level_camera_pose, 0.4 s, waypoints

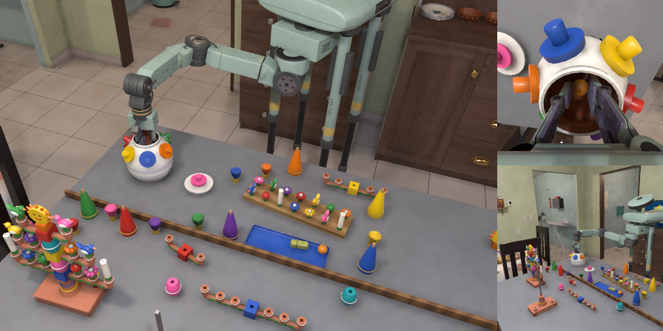R -319 974 1189, 1 100 0, -99 1 15, 27. Base. Camera 1085, 2 66 75, 100 -3 0
R420744547501600500401501515027 B500500500

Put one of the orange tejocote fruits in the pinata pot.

R420748547500600500401500515032
